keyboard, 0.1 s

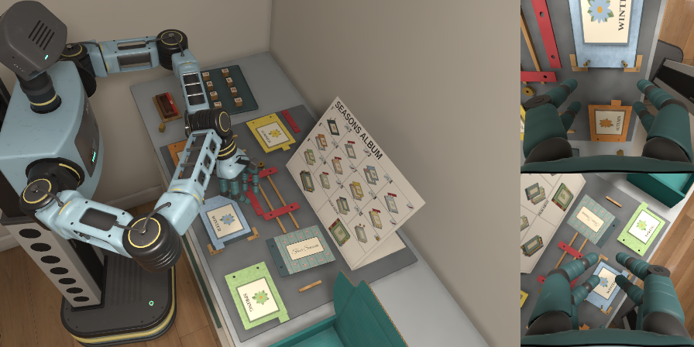R -3 893 624, 36 90 -24, -54 -1 -84, 22, tips 19 -19 131, 19 19 131, -19 19 131, -19 -19 131. L -118 1024 776, 1 100 0, -91 1 -42, 80, tips 19 48 131, 19 -48 131, -19 -48 131, -19 48 131. Base. Camera 1132, 3 79 61, 100 -4 0

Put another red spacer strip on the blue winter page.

R> d3 f18 w20 e5 x1 L> a11 r2 w22 x1
